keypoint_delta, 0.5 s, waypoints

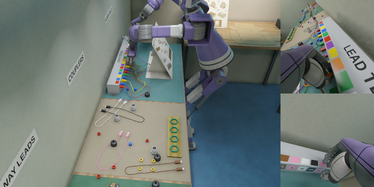R -42 789 1866, 0 100 1, -87 -1 50, 20, tips 15 29 125, 24 65 125, 6 64 125, -10 40 66. L -88 913 1577, -11 99 1, 2 -1 100, 7, tips 13 -34 124, 24 -56 125, 6 -58 125, -10 -43 56. Base. Camera 966, 0 60 80, 100 1 0

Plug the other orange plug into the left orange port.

R499501500504499498496499503t500500500i500500500m500500500r500500500 L497500501498500493498500508t507480493i498510496m500510495r500500500
